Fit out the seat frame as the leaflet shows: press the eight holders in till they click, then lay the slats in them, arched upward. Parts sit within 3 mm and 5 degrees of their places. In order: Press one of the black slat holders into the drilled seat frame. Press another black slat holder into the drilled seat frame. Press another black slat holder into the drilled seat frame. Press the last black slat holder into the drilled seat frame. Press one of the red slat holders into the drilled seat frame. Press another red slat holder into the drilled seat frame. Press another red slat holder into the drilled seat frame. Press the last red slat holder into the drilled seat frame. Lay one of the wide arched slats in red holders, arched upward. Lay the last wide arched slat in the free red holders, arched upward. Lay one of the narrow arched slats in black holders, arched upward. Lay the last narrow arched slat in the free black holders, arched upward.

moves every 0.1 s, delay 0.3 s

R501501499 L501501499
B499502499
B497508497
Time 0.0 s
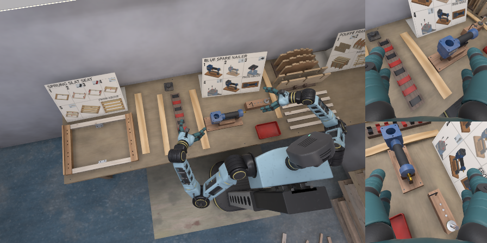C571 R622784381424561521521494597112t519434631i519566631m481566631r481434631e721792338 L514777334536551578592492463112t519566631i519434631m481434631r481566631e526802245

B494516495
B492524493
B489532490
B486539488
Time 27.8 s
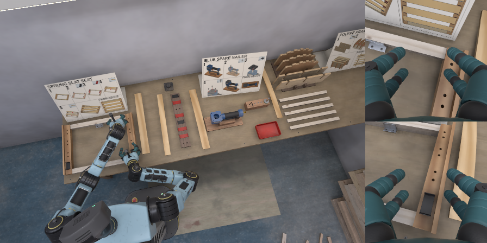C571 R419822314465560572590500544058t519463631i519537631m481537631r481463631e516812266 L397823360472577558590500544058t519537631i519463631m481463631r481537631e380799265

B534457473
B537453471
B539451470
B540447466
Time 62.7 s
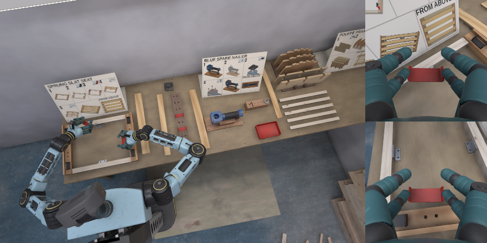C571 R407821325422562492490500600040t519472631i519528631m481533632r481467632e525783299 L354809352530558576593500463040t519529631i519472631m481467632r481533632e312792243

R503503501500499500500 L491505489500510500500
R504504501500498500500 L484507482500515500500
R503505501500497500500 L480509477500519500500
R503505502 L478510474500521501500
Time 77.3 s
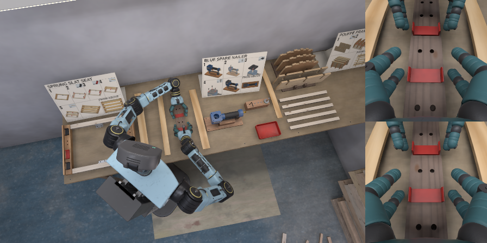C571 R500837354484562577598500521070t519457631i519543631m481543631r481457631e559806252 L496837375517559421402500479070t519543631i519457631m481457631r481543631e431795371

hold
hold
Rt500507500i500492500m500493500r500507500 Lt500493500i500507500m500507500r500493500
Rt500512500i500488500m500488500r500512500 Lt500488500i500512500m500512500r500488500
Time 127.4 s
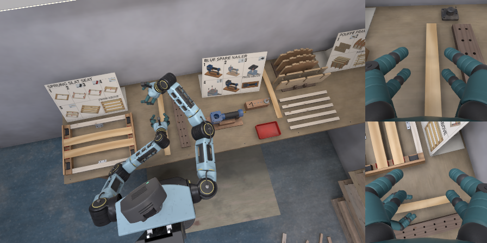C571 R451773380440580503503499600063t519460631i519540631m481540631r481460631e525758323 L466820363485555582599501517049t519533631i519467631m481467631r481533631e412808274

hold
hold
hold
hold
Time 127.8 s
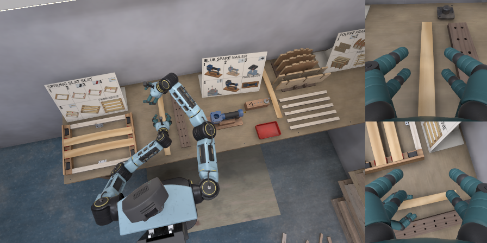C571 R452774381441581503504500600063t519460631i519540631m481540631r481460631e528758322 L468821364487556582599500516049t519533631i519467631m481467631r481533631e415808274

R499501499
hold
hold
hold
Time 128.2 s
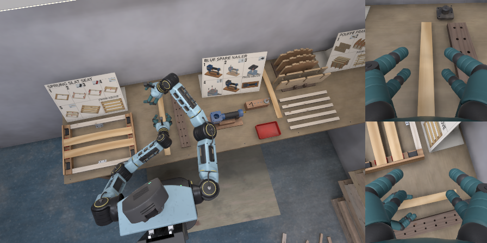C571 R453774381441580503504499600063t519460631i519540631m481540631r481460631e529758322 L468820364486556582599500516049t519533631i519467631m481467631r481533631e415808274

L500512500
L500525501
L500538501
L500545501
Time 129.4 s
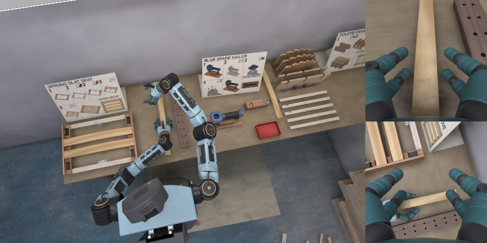C571 R453774381441580503504499600063t519460631i519540631m481540631r481460631e528758322 L468841365486556582599500516049t519533631i519467631m481467631r481533631e418812269

hold
L499500499
L498500499
hold
L498501499
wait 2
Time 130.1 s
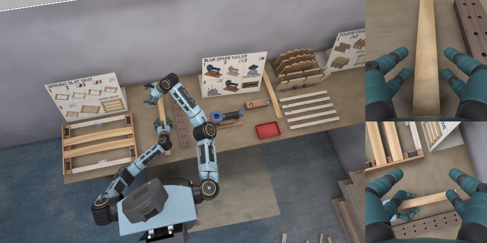C571 R453774381441580503504499600063t519460631i519540631m481540631r481460631e529758322 L468841365487556582599500516049t519533631i519467631m481467631r481533631e418812269

hold
L501501499500499499500t500490500i500510500m500510500r500490500
L502501499t500488500i500512500m500512500r500488500
L502501499t500489500i500512500m500511500r500489500
Lt500499499i500504499m500504499r500496499
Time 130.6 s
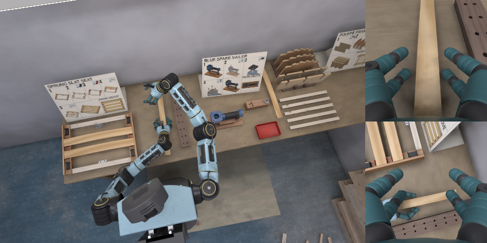C571 R453774381441580503504499600063t519460631i519540631m481540631r481460631e529758322 L467841365487556582599500516049t519533631i519467631m481467631r481533631e418813269

Lt500493497i500513495m500516495r500484495
Lt500484493i500526488m500530487r500470487
Lt500479490i500532482m500538480r500462480
Lt500486493i500522487
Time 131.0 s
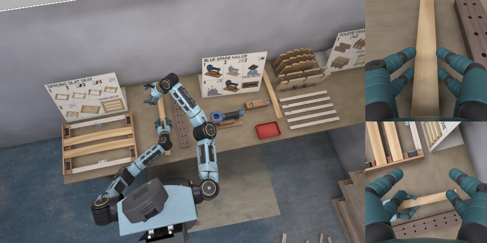C571 R453774381441580503504499600063t519460631i519540631m481540631r481460631e528758322 L468841365486556582599500517026t519522631i519479631m481474631r481525631e418812269

Lt500495498i500508496m500534483r500466484
Lt500497499i500504498m500531486r500470486
Lt500499500i500503499m500529488r500472488
Lt500499500i500501500m500527489r500474489
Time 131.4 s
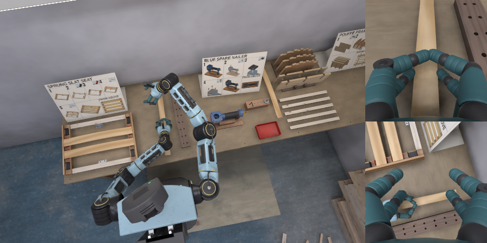C571 R453774381441580503504499600063t519460631i519540631m481540631r481460631e528758322 L468841365486556582599500517000t519510625i519498623m481476630r481524630e418812269

Lt500500501i500500501m500525490r500475490
L500499499t500501501i500499501m500523492r500477492
R501500497 L500490499t500501501i500498501m500522492r500478492
R502500496500499500500 L500479499t500502501i500498501m500521493r500479493
R503499496500499501500 L499465499t500502500i500497501m500520493r500480493
R503499495500499501500 L497455498500501500500r500481493e495494510
R503499495500499501500 L493446495501503500500t500501500e490493511
R504499494500498501500 L487443491501505500500t500498499i500502498m500523491r500477491e484493509
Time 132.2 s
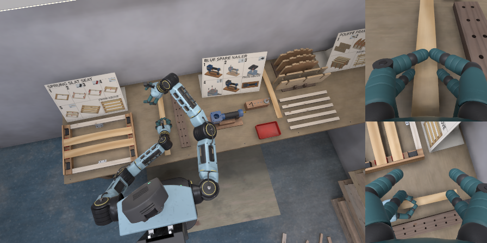C571 R453774380441581503504499600063t519460631i519540631m481540631r481460631e529758322 L468838365486556582599499517000t519512627i519496624m481476631r481524630e418812269

R504499494500498501500 L479445486500509501500t500495498i500507496m500528488r500473489e475496504
R505499493500498501500 L470450481500512501500t500494498i500508496m500529488r500471488e465498500
R505499493500498501500 L462459476500516501500t500497499i500505498r500472488e454500492
R506499492500497502500 L456467472500519500500t500499499i500502499m500526489r500474489e445500484
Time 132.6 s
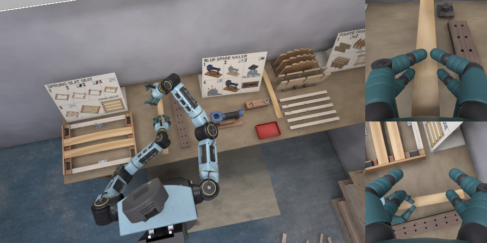C571 R454773379440580502502500600063t519460631i519540631m481540631r481460631e531759322 L466820363489556582599499514002t519513627i519494625m481476631r481524630e415811271

R507499492500497502500 L452478469500521500500t500501500i500500501m500525490r500476490e439498475
R507499491500497502500 L451486468501521500500i500499501m500523491r500477491e436494467
R507498491500497502500 L451493468501521501500t500501501i500498501m500523492r500478492
R508498491500497502500 L452498468500521501500t500499500i500500499m500524491r500477491
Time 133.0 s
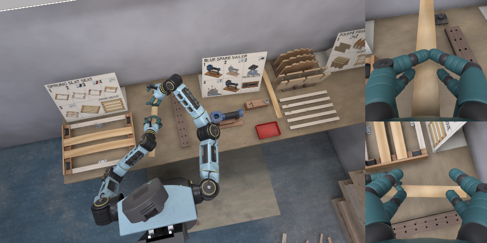C571 R456773377438579500500499600063t519460631i519540631m481540631r481460631e534760321 L455804356504556583600499495000t519510626i519497623m481476630r481524630e400811268

R508499491500497502500 L452503468500522501500r500476491
R509499492500497502500 L452506468500522500500i500501500r500477491
R508499492500497502500 L452509468500522500500t500501500i500500501m500523491
R508499492499497502500 L452510468500522500500t500501500m500523492r500478492
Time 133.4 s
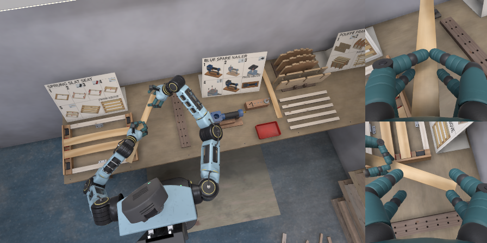C571 R459772375436577498496499600063t519460631i519540631m481540631r481460631e538762321 L438801345526556579595500469000t519511626i519496624m481476630r481524630e377808254

R508500492499497502500 L451512468500522500500i500499500m500522492
R507500493500497501500 L451513469500521500500m500523492e473442456
R507500493500497501500 L452514470500521500500t500499500i500501499m500524491r500476491e488463465
R507501494500497501500 L452515471500521500500t500498499i500503499m500526490r500475490e501491473
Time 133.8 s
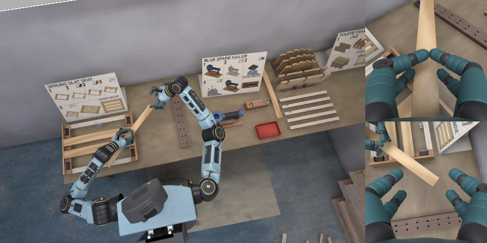C571 R461771372435576496493499600063t519460631i519540631m481540631r481460631e541764320 L421803333546556569583500445000t519512626i519496624m481476630r481524630e357794232

R506501494499498502500 L452517470500522500500t500497499i500504498m500527489r500474489
R506501494499498502500 L452518469500522500500i500502499m500526490r500474490
R505500495 L452520468500522500500t500499500i500501500m500525490r500475491
R505500495500498501500 L452522468500522500500t500501500i500499500m500524491r500477491
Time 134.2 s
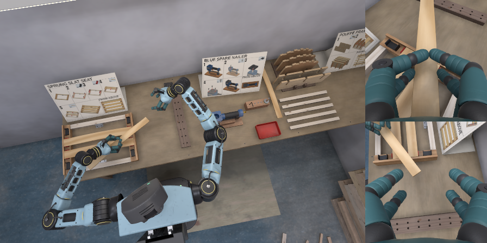C571 R463771370434575494489499599063t519460631i519540631m481540631r481460631e543765320 L404808322562556554566500425000t519511626i519496624m481476630r481524630e351780218

R504500495 L454523469500521500500t500501501i500499501m500522492r500478492
R504501495500498501500 L457524471499520500500t500501501i500498501r500479493
R504501496 L465523476499517501500i500499500r500478492
R504501497 L474520482499513501500
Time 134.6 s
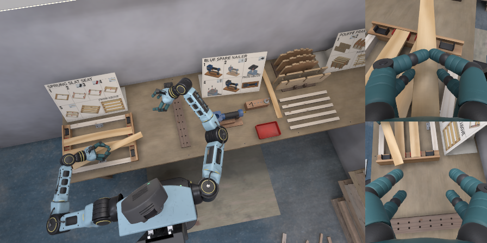C571 R465771368432573492487499599063t519460631i519540631m481540631r481460631e545766319 L387815311575556536544500410000t519511626i519497624m481476630r481524630e354785214

L485514489i500499500m500521492r500479492
R503500498 Lr500479493
hold
Lm500522492r500478492
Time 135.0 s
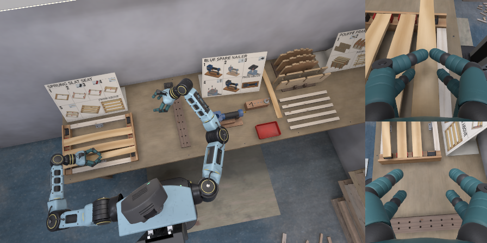C571 R466771367432573491486499599063t519460631i519540631m481540631r481460631e546767319 L374823302581555520524500403000t519512627i519495624m481476630r481524630e353785218

Li500501500
hold
hold
hold
Li500499500r500479492
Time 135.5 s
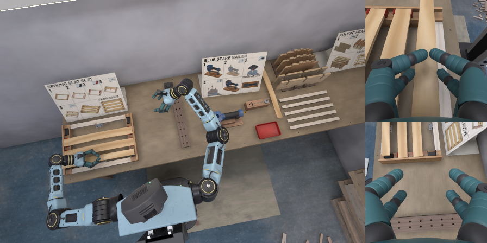C571 R466771367432573490485499599063t519460631i519540631m481540631r481460631e546767319 L372825300581556517521500402001t519512627i519495624m481476630r481524630e353785219

Lm500521493r500479493
Li500499501
hold
Lm500522492r500479492
Lm500521492
Lt500501500i500490504
hold
Li500491504
Li500494503
hold
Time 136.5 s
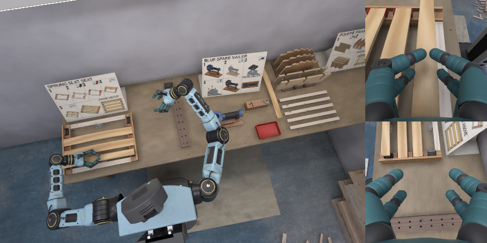C571 R466771367432573490485499599063t519460631i519540631m481540631r481460631e546767319 L372825300581556517521500402006t519512627i519490627m481476630r481524630e353785219

hold
hold
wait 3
L501503500
L501506500500501501500
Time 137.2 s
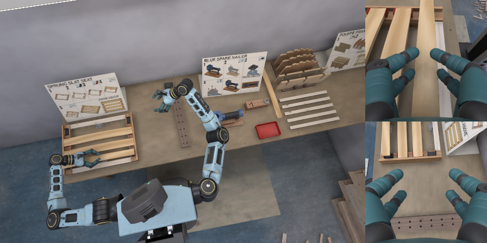C571 R466771367432573490485499599063t519460631i519540631m481540631r481460631e546767319 L372825300581556517521500402014t519513627i519483631m481476630r481524630e353785219

L501509499
L501511499500501502500
L501511499500500502500
L501510499
L502507499
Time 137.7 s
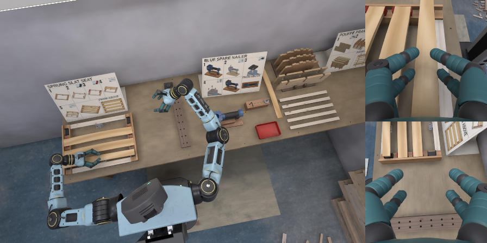C571 R466771367432573490485499599063t519460631i519540631m481540631r481460631e546767319 L372826300581557517520500402014t519513627i519483631m481476630r481524630e353786220

L503505500
L504503500
L504502500500500500500
L503502499500500499500
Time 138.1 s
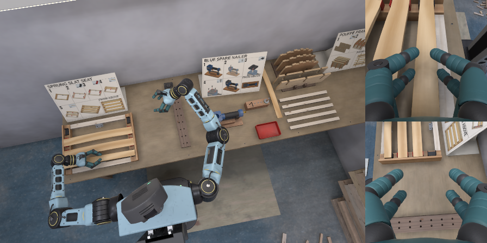C571 R466771367432573490485499599063t519460631i519540631m481540631r481460631e546767319 L372830300580558517520500402014t519513627i519483631m481476630r481524630e353787220

L502504499500500498500
L501505499501500497500
L501505500
L500503500
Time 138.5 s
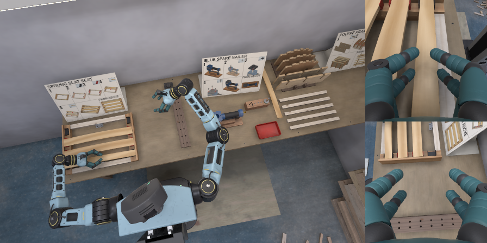C571 R466771367432573490485499599063t519460631i519540631m481540631r481460631e546767319 L373831301580558517520500402014t519513627i519483631m481476630r481524630e354787220

L500502499
L500501499
hold
hold
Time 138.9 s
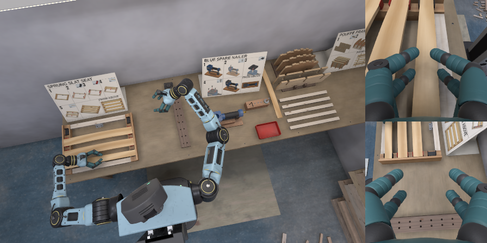C571 R466771367432573490485499599063t519460631i519540631m481540631r481460631e546767319 L372832301582555517520500402014t519513627i519483631m481476630r481525630e354789221

Lm500516495r500484495
Lm500505499r500494499
Lt500501500i500499500m500499500r500501500
Lt500503500i500496500m500497500r500503500
Lt500506501i500494500m500495500r500505500
Lt500516503i500485500m500488500r500512500
Lt500516503m500491500r500509500
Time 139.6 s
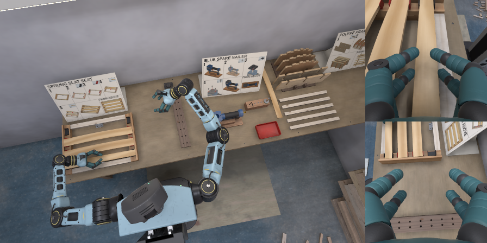C571 R466771367432573490485499599063t519460631i519540631m481540631r481460631e546767319 L372832300582555517520500402014t519513627i519482631m481475630r481526631e354789221

Lt500512502m500496500r500503500
Lt500506501
Li500498500
Lt500502500
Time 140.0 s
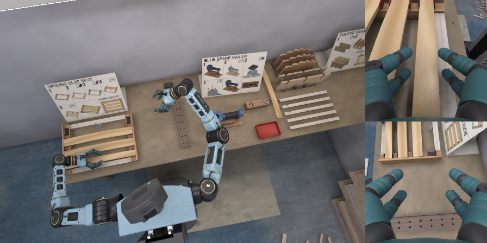C571 R466771367432573490485499599063t519460631i519540631m481540631r481460631e546767319 L372832300582555517520500402040t519527630i519471631m481466631r481535631e354789221

hold
Lt500501500
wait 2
Rt500505500i500495500m500495500r500505500 L501491499e495492499
L501482499
Rt500505500i500495500m500495500r500505500 L501471498500498501500
Ri500496500m500496500r500504500 L502466496500496501500
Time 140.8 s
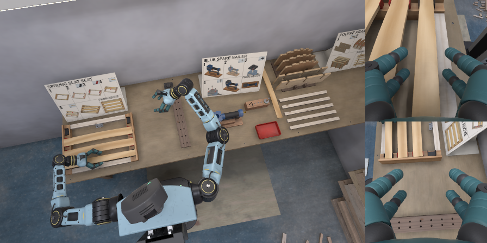C571 R466771367432573490485499599063t519460631i519540631m481540631r481460631e546767319 L372832300582555517520500402051t519534631i519467631m481466631r481534631e354789221

Rt500509499i500486498m500486498r500514498 L503467495499494501500
Rt500504500i500494500m500494500r500506500 L503472494499494501500
Rt500499501i500501501m500501501r500499501 L502482496500495501500
Rt500496501m500506501
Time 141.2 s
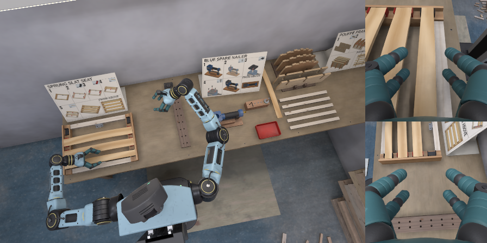C571 R466771367432573490485500599053t519466631i519535631m481535631r481465631e546767319 L372824300581556519523500403051t519534631i519467631m481466631r481534631e352784217

hold
Ri500502500r500498500
Rm500501500
hold
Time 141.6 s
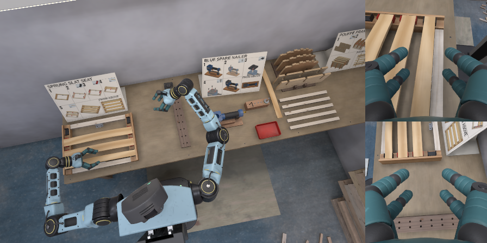C571 R466771367432573490485499599047t519468631i519531631m481531631r481469631e546767319 L373816299578558524529500404051t519534631i519467631m481466631r481534631e353782213

hold
L502500499
hold
R502500498
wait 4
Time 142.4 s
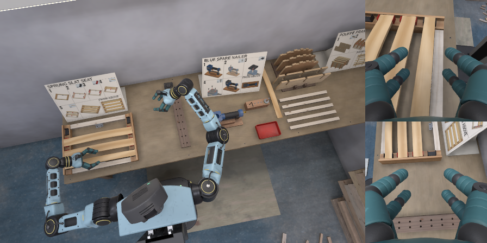C571 R466771367432573490485499599050t519467631i519533631m481533631r481467631e546767319 L373816299578557524529500404051t519534631i519467631m481466631r481534631e353782213

B502495499
R501501499 B504485497
B507475494
B510465492
B512456490
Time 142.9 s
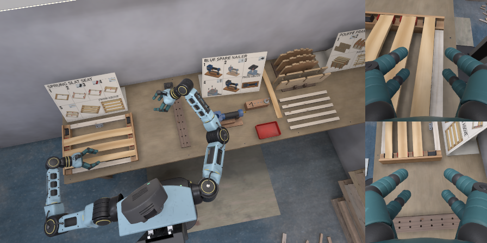C571 R467770367432573491486499599050t519467631i519533631m481533631r481467631e547767319 L373816299579557524529500404051t519534631i519467631m481466631r481534631e353782213

B514449489
B515444488
B516440487
B517437486
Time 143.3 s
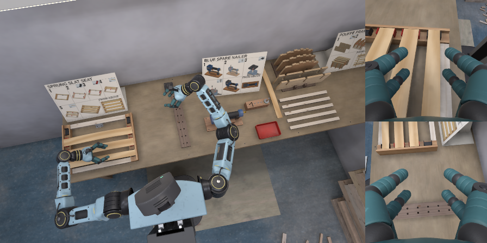C571 R484771374432573492488499599050t519467631i519533631m481533631r481467631e563767324 L389816309579557522527500404051t519534631i519467631m481466631r481534631e367782223

B518436485
B518437486
L501501499 B516440487
B515445488
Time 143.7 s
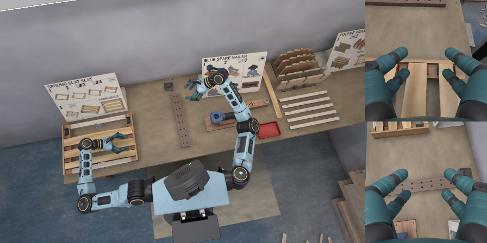C571 R514770385432573495492499600050t519467631i519533631m481533631r481467631e591767333 L416816324580557519523500403051t519534631i519467631m481466631r481534631e391782239

B514451489
B512459490
B509468492
B506477495
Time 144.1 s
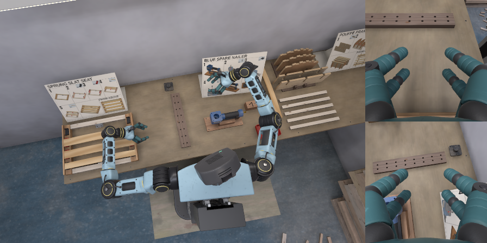C571 R546771396431573497496500600050t519467631i519533631m481533631r481467631e620767340 L446816339580557515519500402051t519534631i519467631m481466631r481534631e416782255

B503487498
hold
hold
hold
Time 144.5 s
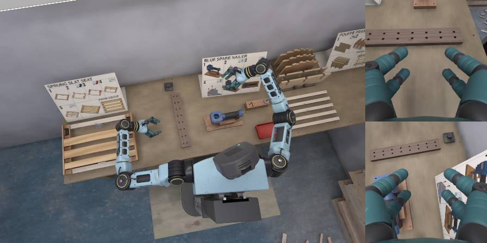C571 R564771402431572499498500600050t519467631i519533631m481533631r481467631e637767344 L463816347581558513516500401051t519534631i519467631m481466631r481534631e431782263

hold
hold
hold
hold
